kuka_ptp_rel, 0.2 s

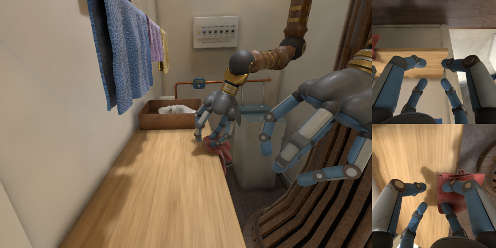R joints -62 -11 18 101 -14 -74 -88, 479 -3 901, 40 -1 -92, -65 70 -29, 57, tips 0 -38 179, 39 1 179, 0 39 179, -38 0 179. L joints -56 -59 24 132 -3 -52 4, 358 330 1003, 53 0 -85, -60 70 -37, 55, tips 0 38 179, 38 0 179, 0 -38 179, -38 0 179. Torso joints 667. Base. Camera 534 632 1202, 3 -93 -36, -100 -2 -3

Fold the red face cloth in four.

R: PTP_REL {A1 0.47, A2 1.15, A3 0.85, A4 -1.01, A5 0.18, A6 0.29, A7 -1.39}
R: GRIP(57.9)
L: GRIP(55.6)
